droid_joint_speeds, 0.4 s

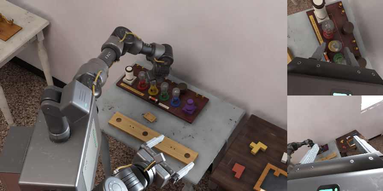R joints 138 45 -83 144 -49 -12 -14, 408 -63 720, 60 73 -32, 74 -66 -12, 110. L joints 45 76 -76 71 -69 -27 23, 296 759 137, -21 43 -88, 89 45 0, 58. Torso joints 914. Base. Camera 388 -764 1798, -6 65 -76, 100 8 -1

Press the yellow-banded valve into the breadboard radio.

[-0.01, -0.01, 0.00, -0.01, 0.00, 0.00, -0.01, 0.00, 0.12, 0.31, 0.15, 0.76, -0.53, -0.04, 0.53, 0.47, 0.000, 0.000, 0.000, 0.000]
